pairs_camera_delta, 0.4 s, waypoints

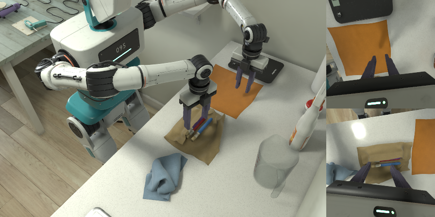R 123 44 1112, 3 67 75, 80 -46 38, 74. L 329 -88 1230, 2 67 74, 79 44 -42, 34. Base. Camera 1837, -3 -68 -74

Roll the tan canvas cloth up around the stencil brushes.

R: position x=+3 y=+23 z=-24 rotation rx=+0.8 ry=+9.8 rz=+10.3 grip=-17 | L: position x=-5 y=+4 z=-4 | base forward=+0 left=+0 turn_left=+0.0
